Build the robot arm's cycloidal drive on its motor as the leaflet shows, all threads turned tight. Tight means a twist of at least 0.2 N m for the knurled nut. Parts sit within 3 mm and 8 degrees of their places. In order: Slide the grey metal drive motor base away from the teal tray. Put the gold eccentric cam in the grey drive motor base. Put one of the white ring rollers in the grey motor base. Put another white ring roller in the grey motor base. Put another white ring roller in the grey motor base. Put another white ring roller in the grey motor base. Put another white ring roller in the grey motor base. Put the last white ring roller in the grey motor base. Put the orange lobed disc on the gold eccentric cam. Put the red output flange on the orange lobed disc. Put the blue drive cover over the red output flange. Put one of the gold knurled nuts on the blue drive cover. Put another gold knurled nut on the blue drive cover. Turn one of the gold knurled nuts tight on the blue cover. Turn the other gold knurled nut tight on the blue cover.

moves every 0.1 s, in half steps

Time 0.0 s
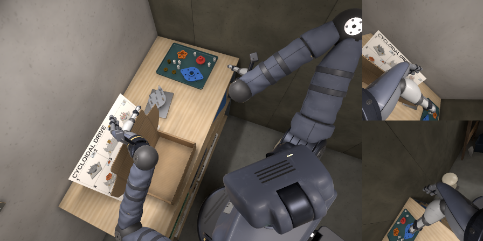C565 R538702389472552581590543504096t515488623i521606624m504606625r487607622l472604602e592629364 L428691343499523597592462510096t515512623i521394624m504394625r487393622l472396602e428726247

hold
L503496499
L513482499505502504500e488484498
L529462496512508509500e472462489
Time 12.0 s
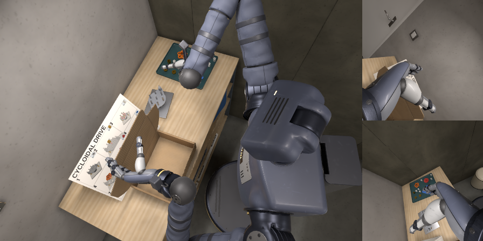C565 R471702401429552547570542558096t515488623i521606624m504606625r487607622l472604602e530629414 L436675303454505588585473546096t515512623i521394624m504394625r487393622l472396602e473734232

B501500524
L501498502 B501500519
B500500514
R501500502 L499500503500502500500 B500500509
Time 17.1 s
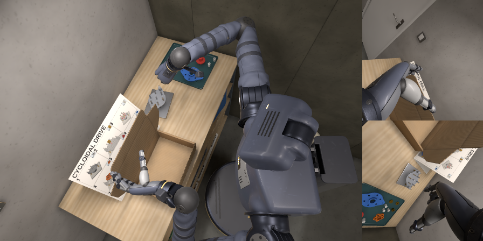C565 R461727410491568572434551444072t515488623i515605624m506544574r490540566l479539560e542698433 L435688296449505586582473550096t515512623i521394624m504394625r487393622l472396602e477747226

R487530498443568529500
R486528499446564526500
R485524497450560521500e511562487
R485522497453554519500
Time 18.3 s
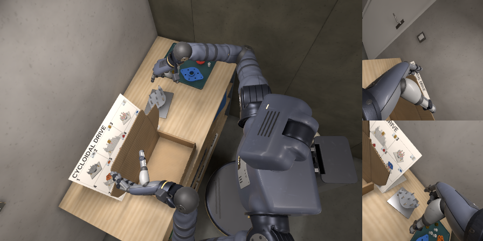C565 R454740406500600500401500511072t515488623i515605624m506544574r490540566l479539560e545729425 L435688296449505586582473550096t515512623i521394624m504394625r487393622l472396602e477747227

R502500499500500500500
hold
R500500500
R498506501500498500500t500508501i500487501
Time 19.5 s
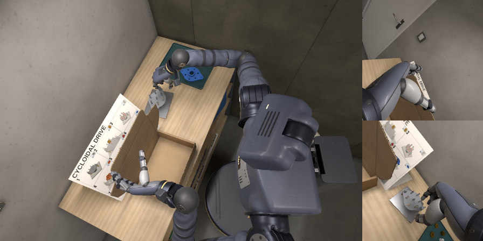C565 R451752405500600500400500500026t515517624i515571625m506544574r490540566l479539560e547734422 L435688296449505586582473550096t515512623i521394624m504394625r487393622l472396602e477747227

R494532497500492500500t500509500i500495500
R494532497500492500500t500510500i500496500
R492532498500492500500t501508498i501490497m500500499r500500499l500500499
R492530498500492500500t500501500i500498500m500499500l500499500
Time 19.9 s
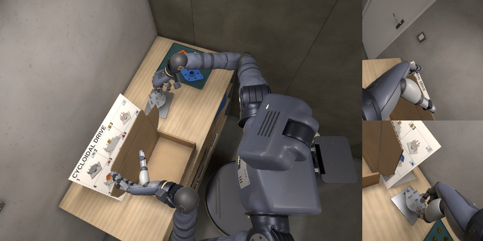C565 R449760405501600500400501493009t516529624i516561624m506544574r490540566l479539559e547736421 L436688296449505586582473550096t515512623i521394624m504394625r487393622l472396602e477747227

R494530497500492500500t500506499i500494499l500500499
R496522500t501518495i502485495m500500498r500501498l500500498
R497510499500498500500t500502500i500499500m500501500r500501500l501500500
Rt500496502i499508502m500500501r500500501
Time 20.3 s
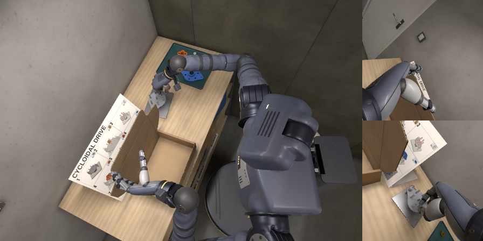C565 R448764405501600500401501490000t516537622i517554623m506544573r490541565l479539558e547737421 L435688296449505586582473550096t515512623i521394624m504394625r487393622l472396602e477747227

Rt499490503l500500502
Rl500500501
hold
hold
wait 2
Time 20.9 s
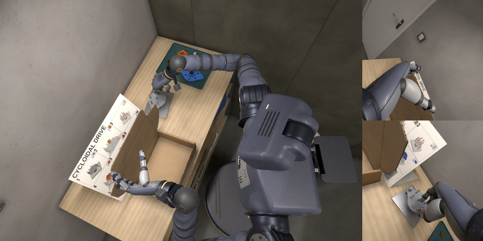C565 R448764405501600500401501490010t515529624i515564626m506543575r490540566l479539560e547737421 L435688296449505586582473550096t515512623i521394624m504394625r487393622l472396602e477747227

R494514501
R488528502
R486534503499500503500
R486532503
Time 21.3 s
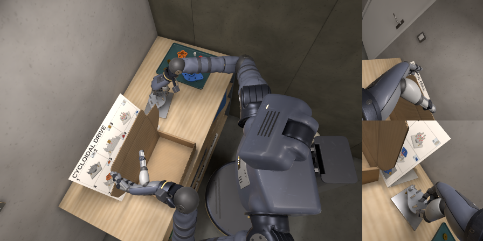C565 R446770405500600500401500490010t515529624i515564626m506543575r490540566l479539560e546739419 L435688296449505586582473550096t515512623i521394624m504394625r487393622l472396602e477747227

R492530502
R498524501
R500522500
R500522500
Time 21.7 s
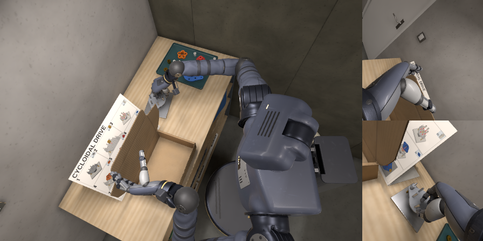C565 R445775405500600500401500490010t515529624i515564626m506543575r490540566l479539560e547741418 L436688296449505586582473550096t515512623i521394624m504394625r487393622l472396602e477747227

R500522500
R500520500
R500512500
hold
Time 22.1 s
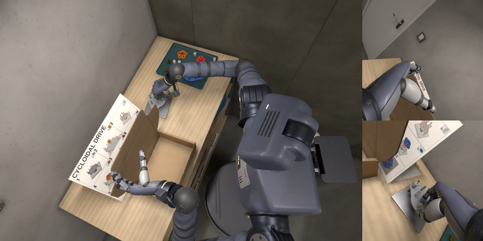C565 R445779406500600500401500490010t515529624i515564626m506543575r490540566l479539560e547742417 L435688296449505586582473550096t515512623i521394624m504394625r487393622l472396602e477747227

hold
Rt500505500i500495500
Rt500506500
Ri500494500
Rt500505500i501494500
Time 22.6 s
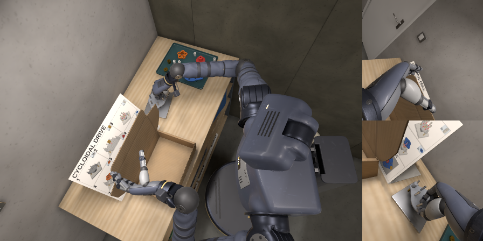C565 R445779406500600500401500490004t515533625i515560626m506543575r490540566l479539560e547742417 L435688296449505586582473550096t515512623i521394624m504394625r487393622l472396602e477747227

Rt500505500i501494500
Rt500505500i501494500
Rt500502499i500497499
Rt501510496i502487495m500500498r500500499l500500499
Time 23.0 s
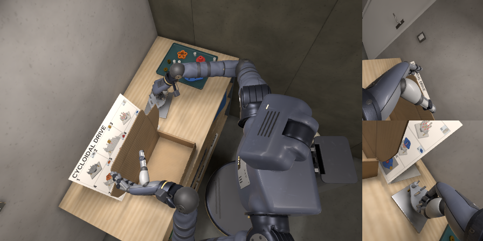C565 R445779406500600500401499490000t515537625i516557627m506543575r490540566l479539560e547742417 L435688296449505586582473550096t515512623i521394624m504394625r487393622l472396602e477747227

Rt502521491i504477489m500500497r500500497l501500497
Rt503528487i506471485m500500497
Rt503527488m500500497r500500497
Rm500500497r500500497l501500497
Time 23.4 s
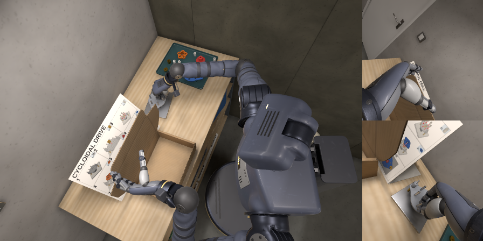C565 R445779406500600500400500490000t515539624i516555626m506543571r490540563l479539557e547742417 L435688296449506586582473550096t515512623i521394624m504394625r487393622l472396602e477747227

Rm500500497
Rm500500497r500500497
Rm500500497r500500497l500500498
hold
Rm500500497r500501497l500501498
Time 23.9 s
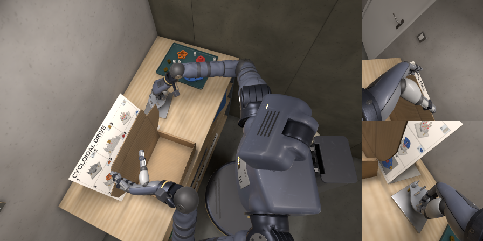C565 R445779406500600500400499490000t515539624i516555626m506544567r490540559l479539553e547742417 L435688296449505586582473550096t515512623i521394624m504394625r487393622l472396602e477747227

hold
hold
R506498499500496500500t504526488m500501498r500501499l500501499
R513498499500494500500
R522500502502490499500
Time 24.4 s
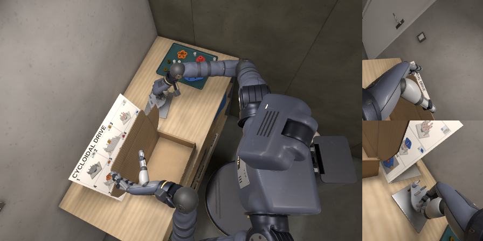C565 R445779406499600500401499488000t515540623i516557626m506545564r490541557l479541552e548742417 L435688296449506586582473550096t515512623i521394624m504394625r487393622l472396602e477747226

R531498503502486499500t503523489m500501499r499501499l500501499
R539498504499484498500t503520491
R546500504499486498500t503516493i507465484r499501499
R552502508501490497500
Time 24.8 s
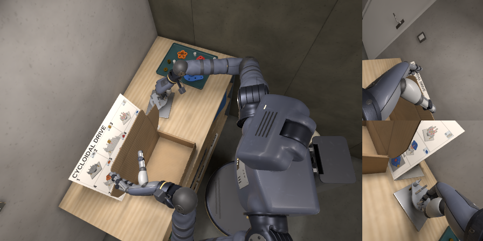C565 R450778406498600500402498478000t516547621i515563627m506546563r490542556l478542551e553740418 L434688296449506586582473550096t515512623i521394624m504394625r487393622l472396602e477747226

R555502509t502512494i507463483r500501500
R555502500t502514492i506470485
R546498504r500501500
R532502505
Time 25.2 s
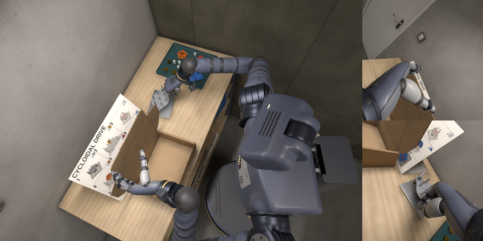C565 R461778408499600500403499476000t517548621i516554626m506545563r490543556l478542551e563739416 L436688296450505586582473550096t515512623i521394624m504394625r487393622l472396602e477747227

L497500499
R501500502
R500498500500500500500 L500500500
R497478499t500511495i504476489m500500498r500501498l500501499
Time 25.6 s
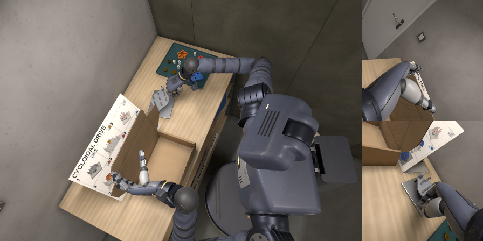C565 R463779409499600500403499476000t517548620i516555626m506545563r490543556l478542551e565739416 L435688296449505586582473550096t515512623i521394624m504394625r487393622l472396602e477747226

R490452499t500503498i503485494m500501497l500501498
R487452501497512502500t499494501i501494498r500501498
R489474501493526504500t498492501i500497499m500499500r500501500l500500501
R491490500491534505500t498491502i499500500m500499503r500499502
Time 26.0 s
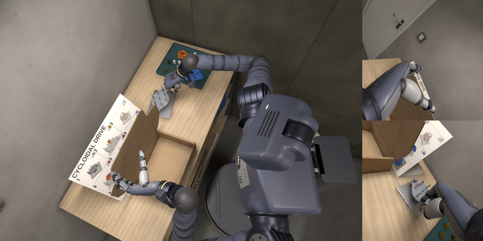C565 R461771409498600498402498482000t517545621i517554626m506546560r490544554l478543549e563739417 L435688296449505586582473550096t515512623i521394624m504394625r487393622l472396602e477747226

R491492500490536506500t499487502i499508501m500497505r500499503l501497504
R491494500490536506500t499484502i498515501m500498511r500497510l501497508
R491494500491536505500t499486501i498515501m500499507l501498505
R491496500491536505500t500492501m500500505l500499503
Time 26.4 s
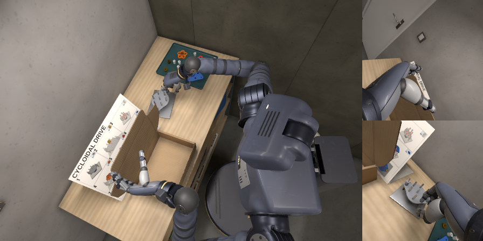C565 R458769408492599491401494513013t515527623i516566627m506543570r490541563l478539556e563744413 L435688296449505586582473550096t515512623i521394624m504394625r487393622l472396602e477747226

R489498501490536506500m500500502r500499503l500500502
R487498501490536506500i500502500m500499503
R487498501491536505500t500501500m500500502
R487496501491536505500m500500502l501500502
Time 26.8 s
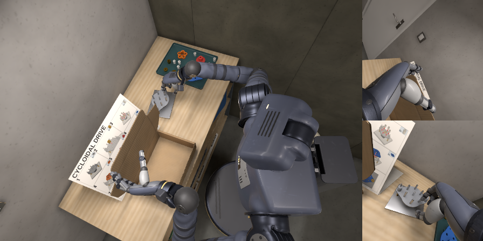C565 R455769409485598487408492539018t515524624i515571627m506543573r490540566l478539558e561750408 L435688296449505586582473550096t515512623i521394624m504394625r487393622l472396602e477747226

R487498498491536505500
R488498500491536505500m500501501
R488498500491536505500
R487498501491536505500
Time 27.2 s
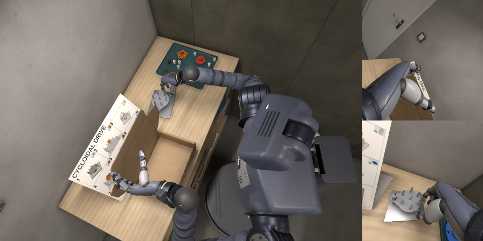C565 R453768409478596485423492563018t515525624i515571627m507544574r490540566l479539559e556756402 L435688296449505586582473550096t515512623i521394624m504394625r487393622l472396602e477747226

R488500500491536505500
R488500500490536506500
R490500499490536506500
R490500499491536505500
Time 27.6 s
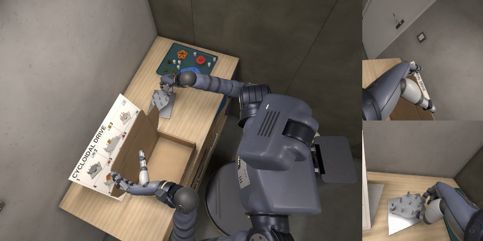C565 R450768409470594485443495582018t515525624i515571627m507544574r490540566l479539559e550762396 L435688296449505586582473550096t515512623i521394624m504394625r487393622l472396602e477747226

R490500499491536505500t500501501
R493500499491534505500
R495502498491532505500
R490508499495524503500
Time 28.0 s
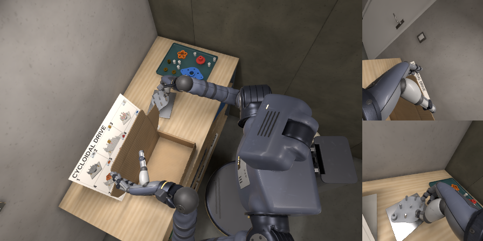C565 R448768408462592487466499594017t515526625i515571627m507544574r490540566l479539559e544767389 L435688296449505586582473550096t515512623i521394624m504394625r487393622l472396602e477747226

R486516499498512501500
R490516499
R497508502
hold
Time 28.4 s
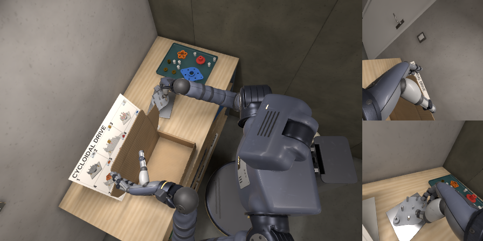C565 R446771408461591489472500596017t515526625i515571627m507544574r490540566l479539559e542768387 L435688296449505586582473550096t515512623i521394624m504394625r487393622l472396602e477747226

hold
hold
R499500498
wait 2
R496514497498502501500t500501500i500498500
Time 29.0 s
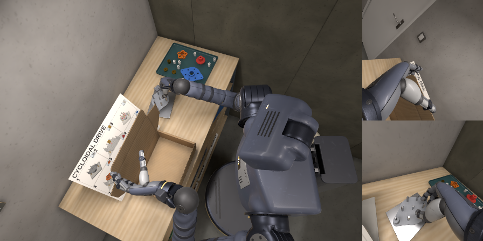C565 R446771408461591489471500596017t515526625i515571627m507544574r490540566l479539559e542768387 L435688296449505586582473550096t515512623i521394624m504394625r487393622l472396602e477747226

R494528497
R495532496
R499528498
R503522501
